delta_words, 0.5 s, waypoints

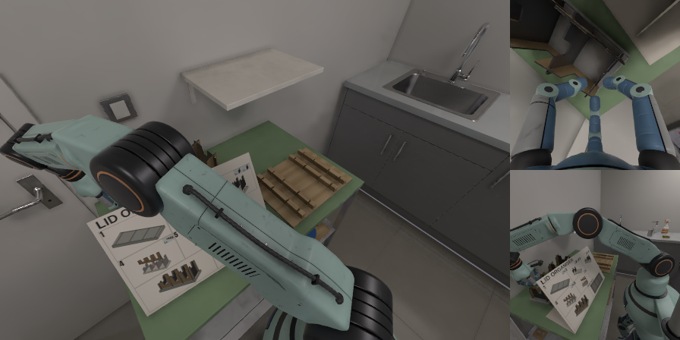R -398 527 400, 23 95 21, -59 31 -74, 28, tips 0 -22 147, 20 11 146, -19 11 146. Base. Camera 685, 0 72 70, 100 0 0

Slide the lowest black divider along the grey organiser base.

R left 3 down 26 near 5 tipaway 3 cw 6 tipleft 1 open 1t500499500i499500500m500500500 B500500500
